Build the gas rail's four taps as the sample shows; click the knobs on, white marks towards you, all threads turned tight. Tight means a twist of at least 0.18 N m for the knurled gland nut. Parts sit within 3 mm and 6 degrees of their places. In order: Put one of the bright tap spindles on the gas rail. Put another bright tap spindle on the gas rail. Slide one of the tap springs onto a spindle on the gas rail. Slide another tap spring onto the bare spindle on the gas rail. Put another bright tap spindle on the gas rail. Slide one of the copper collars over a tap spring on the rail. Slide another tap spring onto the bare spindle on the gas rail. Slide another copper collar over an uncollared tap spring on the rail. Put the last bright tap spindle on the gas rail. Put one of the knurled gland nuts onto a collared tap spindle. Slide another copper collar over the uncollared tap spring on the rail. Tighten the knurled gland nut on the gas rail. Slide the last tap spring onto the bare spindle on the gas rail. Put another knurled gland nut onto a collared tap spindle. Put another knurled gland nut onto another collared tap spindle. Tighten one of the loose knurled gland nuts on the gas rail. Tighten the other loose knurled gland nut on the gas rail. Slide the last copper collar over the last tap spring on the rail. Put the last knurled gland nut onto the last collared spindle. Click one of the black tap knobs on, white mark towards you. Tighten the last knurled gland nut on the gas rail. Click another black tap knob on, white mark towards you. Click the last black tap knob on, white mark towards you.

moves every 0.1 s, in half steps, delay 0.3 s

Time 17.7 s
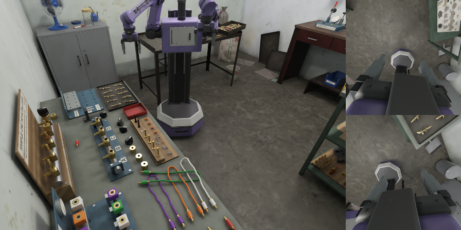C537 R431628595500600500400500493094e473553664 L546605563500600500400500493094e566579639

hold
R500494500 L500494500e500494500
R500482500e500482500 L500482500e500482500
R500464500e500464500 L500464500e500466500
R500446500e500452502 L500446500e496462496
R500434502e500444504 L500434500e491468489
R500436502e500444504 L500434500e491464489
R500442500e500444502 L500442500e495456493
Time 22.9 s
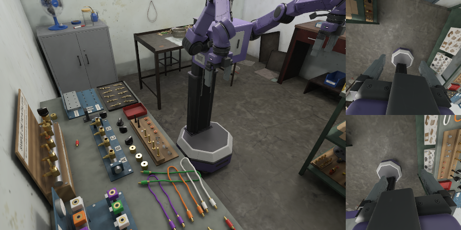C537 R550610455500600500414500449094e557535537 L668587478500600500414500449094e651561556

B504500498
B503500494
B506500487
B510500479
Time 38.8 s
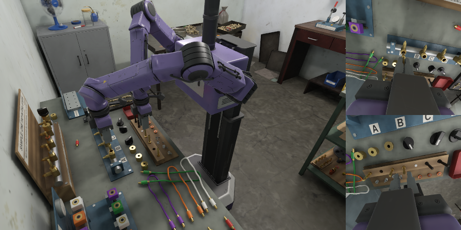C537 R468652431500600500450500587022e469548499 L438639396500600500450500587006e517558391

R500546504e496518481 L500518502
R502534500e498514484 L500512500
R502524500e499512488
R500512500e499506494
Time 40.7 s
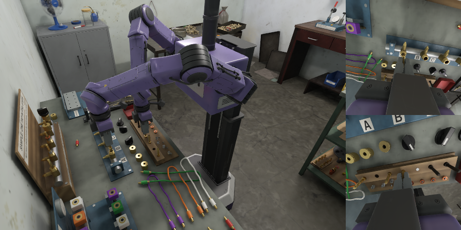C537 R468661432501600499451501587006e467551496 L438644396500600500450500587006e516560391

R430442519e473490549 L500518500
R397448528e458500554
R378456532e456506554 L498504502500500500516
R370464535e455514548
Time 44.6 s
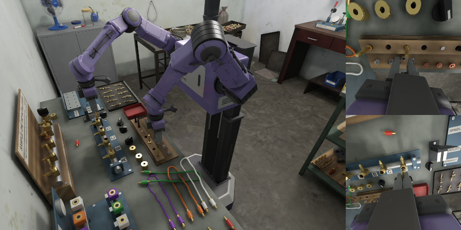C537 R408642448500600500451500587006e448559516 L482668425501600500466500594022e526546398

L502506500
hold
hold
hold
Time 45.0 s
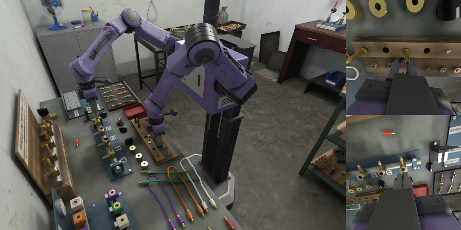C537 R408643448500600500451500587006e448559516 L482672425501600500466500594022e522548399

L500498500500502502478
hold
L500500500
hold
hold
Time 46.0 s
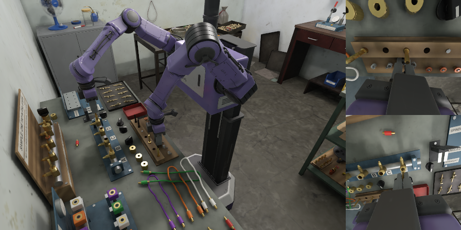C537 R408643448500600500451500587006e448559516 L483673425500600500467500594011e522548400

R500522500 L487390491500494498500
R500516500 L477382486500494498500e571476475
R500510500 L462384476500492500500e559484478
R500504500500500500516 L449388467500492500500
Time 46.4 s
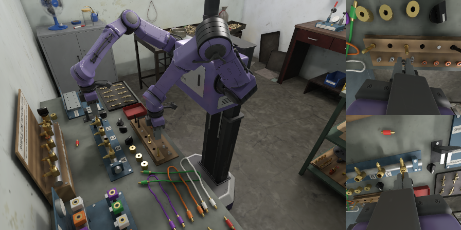C537 R408648448500600500451500587006e447560516 L482661425500600500465500594011e529544397

L434402455500492500500
R500500500 L423414448500494498500
R500490500 L409434442500494500500
R500478500e499496510 L402452438500494500500e454526495
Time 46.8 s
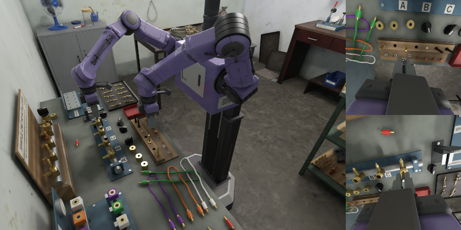C537 R408649448500600500451500587022e447561515 L476641421500600500461499592011e540541393

R500466500e503492512 L396472433500492500500e438536494
R506460499 L395492431500492500500e430546495
R537460492 L397514431498492502500e424552498
R576464484 L404532436498492502500
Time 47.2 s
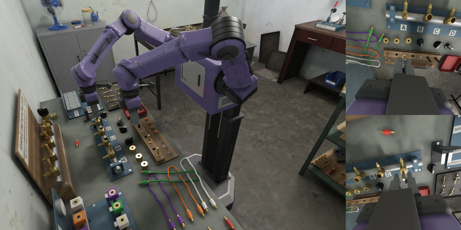C537 R408647448500600500451500587022e447561516 L460630411501600501457499590011e537543392

R609472475 L427540450
R623478473 L453538467500494502500
R630486471 L474528483
R631492473e544462486 L487518491500496502500
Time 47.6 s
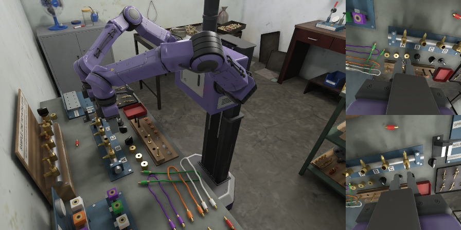C537 R416641446500600500451500587022e449557517 L443632399501600501453500588011e524551391

R633502474e542470480
R631510473 L498504500
R629522473
R627530473
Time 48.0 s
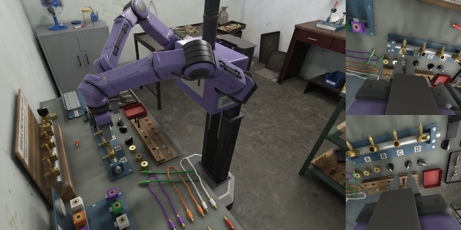C537 R438638441500600500451500587022e457549515 L438637396500600501451499587011e518557392

R621546474
R613560475
R601578478e529516437
R584590481
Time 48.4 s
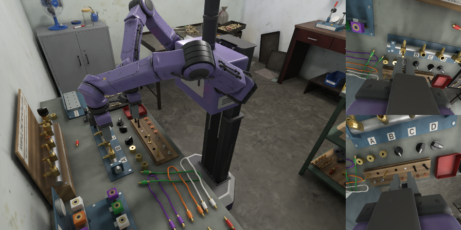C537 R460642437500600500451500587022e465544509 L438637396500600501451499587011e518557392

R560584488
R535566492
R517540496
R508522499
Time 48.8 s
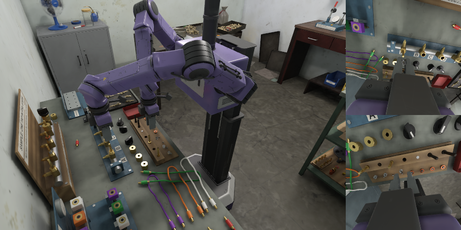C537 R477655433500600501451499587022e472546498 L438637396500600501451499587011e518557392

hold
hold
hold
hold
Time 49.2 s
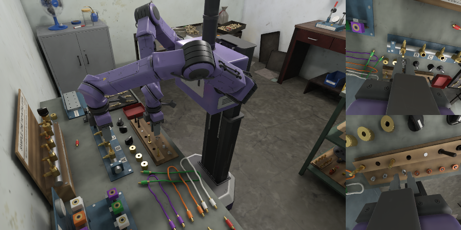C537 R480663432500600500451500587022e474549492 L438637396500600501451499587011e518557392

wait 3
R500508500500490500500 L500510500
R500518500500480500500 L502522498
R498524500500474500500 L502532498
R498526500500472500500 L500532498
R498532500 L500528500
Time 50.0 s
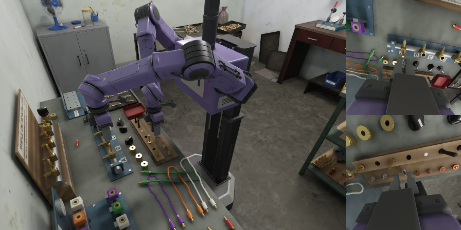C537 R480663432500600500450500587022e473550492 L438637396500600501451499587011e518557392

R500538502 L500522502
R500534502 L502514500
R500524500
R500512500498500500500
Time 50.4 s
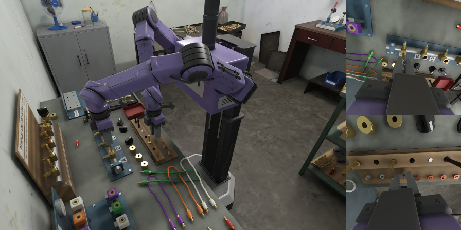C537 R480668432500600500438500578022e471553490 L438642396500600501451499587011e517559391

R502506500 L500500500
hold
hold
hold
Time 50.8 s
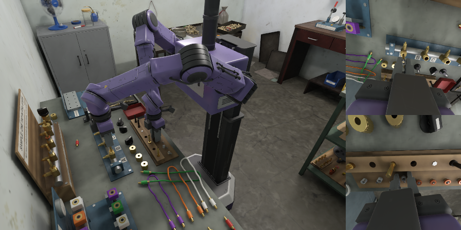C537 R480672432500600500437500578022e471555488 L438644396500600501451499587011e516559391

R500500500500500500478
hold
hold
hold
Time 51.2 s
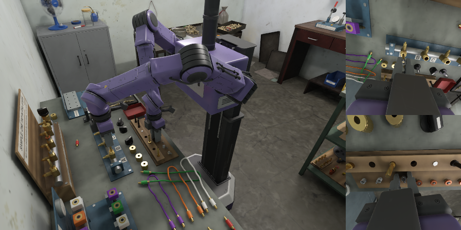C537 R480673432500600499437501578022e471555488 L438644396500600501451499587011e516559391

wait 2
R500484500 L500516500
R500464500e494484519 L500534500
R496432502e494470538 L500548502
R490408503500504500500e495460552 L498550502
R473390505502506500500e493456564 L500538502
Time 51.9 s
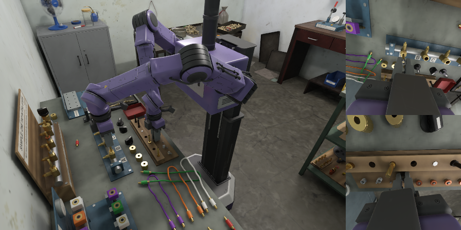C537 R480672432500600500437501578011e471555488 L438645396500600501451499587011e516560391

R459384510502506500500e489460569 L500524502
R438392514502506500500e480468572
R420404518500506500500 L500504500500500500511
R401422522500506500500
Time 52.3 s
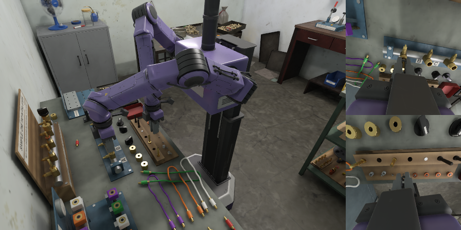C537 R478658432500600499438501579011e470549496 L438653396500600501451499587011e514563391

R389436523500508500500 L500500500
R381454524 L500482500
R375468525502506500500 L500462500
R375480527502506500500e457524530 L500440500e516480500
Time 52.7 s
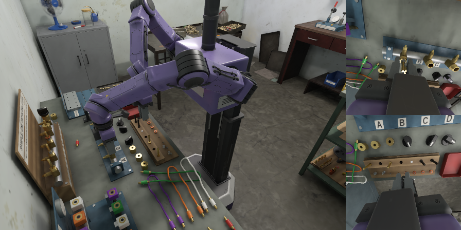C537 R466641435500600499441501581011e467544508 L438654396500600501451499587022e514563391

R372490529500508502500 L506432501e522474498
R370498529500508502500 L534446503e541460492
R370506529 L571468509e560450484
R375510527500506500500 L605492513e579444478
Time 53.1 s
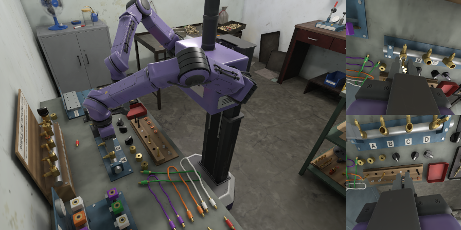C537 R445634439501600500444501583011e460546515 L438649396500600501451499587022e515561391

R381514524500506502500 L623508515e587448477
R403514520500506502500 L631520516e589454479
R428512515500506502500 L631528518e586460481
R457508508 L629534517e580468484
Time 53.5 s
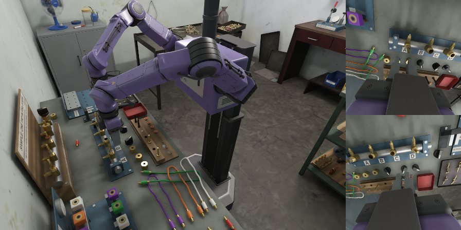C537 R423635444501600500447501585011e453552518 L447642397500600501451499587022e524553389

R478504504 L623538517e570476487
L599538512e551486491
L569534509e531492495
R498500500 L540524506e512498497
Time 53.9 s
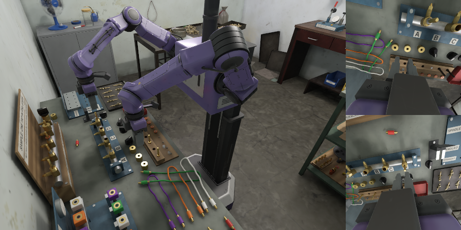C537 R409637447501600499450501587011e448558517 L469646400500600501451499587022e539546385

L520516504e504500498
hold
hold
R502498500
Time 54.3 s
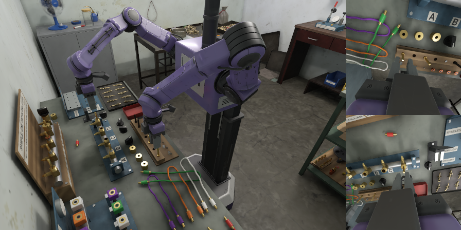C537 R408637448500600499451501587011e448558517 L483652401500600501451499587022e546544384

hold
hold
hold
hold
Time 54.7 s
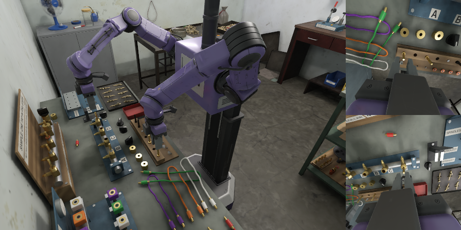C537 R407637448500600499451501587011e448558517 L484653402500600501451499587022e546544384

R500512500 L504516502
R500522500 L505530507
R500532502 L505542507
R498532500 L502542504
R500528500 L500534502
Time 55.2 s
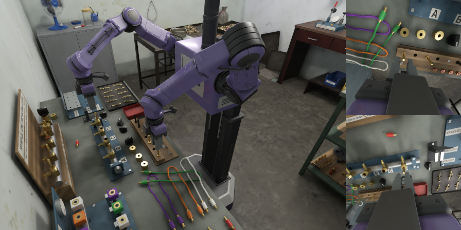C537 R407638448500600499451501587011e448558517 L484654402500600501451499587022e546544384

R500522500 L500524500
hold
R500506500
hold
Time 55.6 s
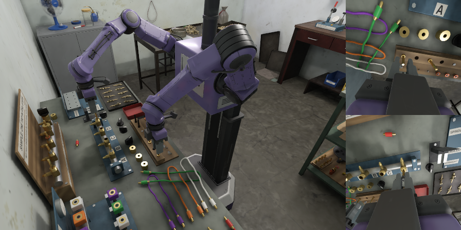C537 R407643448500600499451501587011e447560516 L484661403500600501451499587022e541546385

L500500500498500500478
hold
hold
hold
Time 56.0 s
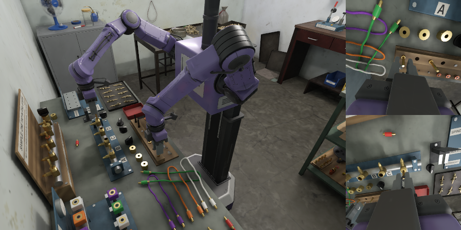C537 R407644448500600499451501587011e447561516 L485662402500600501451499587022e540546385

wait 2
R502516500
R502534500
R502550500
R500550500
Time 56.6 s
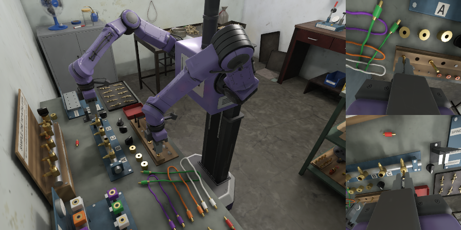C537 R407644448500600499451501587011e447561516 L485662402500600500451500587006e539546385

R498538500
R500524500
hold
R500504500500500500519
